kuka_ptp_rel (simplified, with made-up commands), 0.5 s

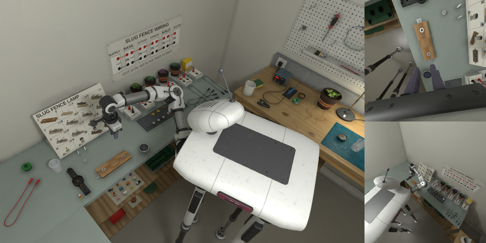R joints 53 114 -67 109 -59 102 -4, 637 64 1126, 0 1 -100, 93 -36 0, 24. Torso joints 616. Base. Camera 51 636 2166, 23 -61 -76, -89 -45 9

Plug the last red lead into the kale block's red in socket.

PTP_REL {A1 0.64, A2 -0.01, A3 0.61, A4 0.41, A5 0.23, A6 0.07, A7 0.00}
SET_base({forward 69.1, left 70.9, turn_left 6.68})
